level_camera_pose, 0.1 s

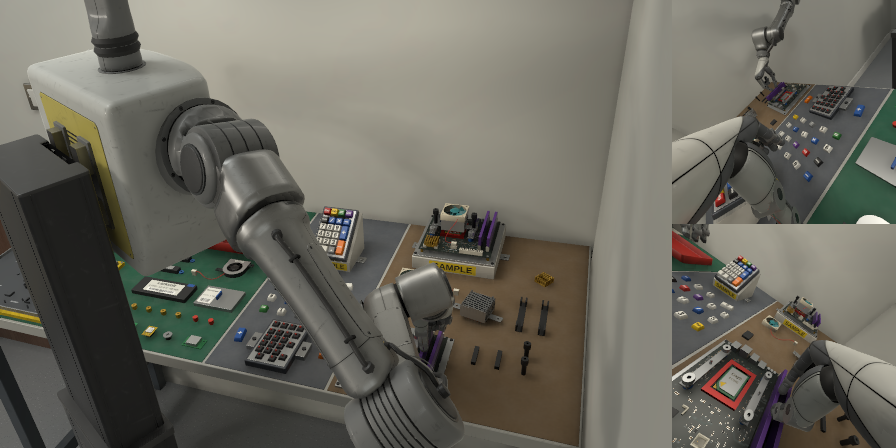R 114 810 925, -4 100 4, 35 -3 94, 6, tips 16 34 135, 17 65 135, 6 46 80, -11 44 71. L -215 747 1273, 1 100 0, -76 0 65, 104, tips 9 10 133, 25 -112 135, 7 -113 135, -11 -113 131. Base. Camera 880, -4 51 86, 100 7 0
R529702481496600504535497594006t500500500i500500500m500500500r500500500 L446687568501600500424500565104t500500500i500500500m500500500r500500500 B500500500

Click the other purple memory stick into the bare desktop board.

R529706481496600504535497594005t500501500r499500500 L446687568500600500424500565104
